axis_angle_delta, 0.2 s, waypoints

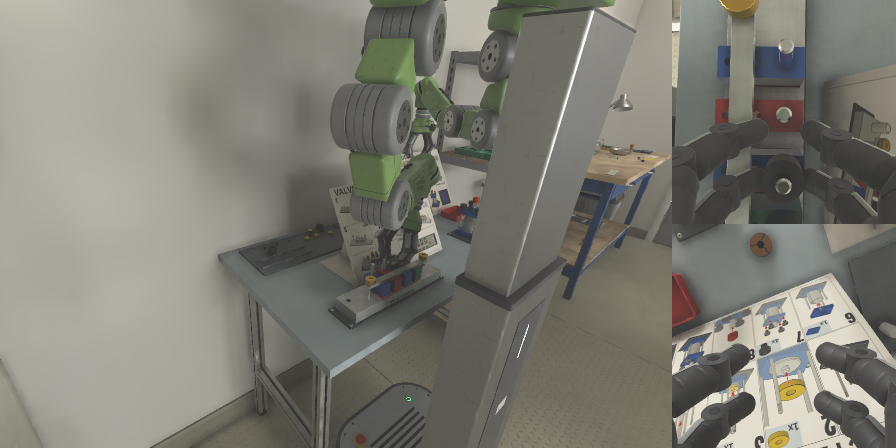R 481 -433 285, 0 0 -100, 35 94 0, 42, tips 19 -29 147, 18 29 147, -18 28 147, -18 -28 147. L 179 37 104, 0 35 -94, 100 -1 0, 20, tips 19 18 147, 18 -18 147, -18 -20 147, -18 19 147. Base. Camera -329 688 551, 69 -60 -40, -64 -77 4

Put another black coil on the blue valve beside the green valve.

right position: 0.0 0.0 0.0; gripper: 4.2; thumb: 0.0 0.0 0.0; index: 0.0 0.0 0.0; middle: 0.0 0.0 0.0; ring: 0.0 0.0 0.0
left position: 0.0 0.1 -0.1; rotation: -0.99 0.06 0.10 0.1; thumb: 0.0 0.0 0.0; index: 0.0 0.0 0.1; middle: 0.0 1.8 -0.7; ring: 0.0 -1.8 -0.7
base: 0.0 0.0 0.0
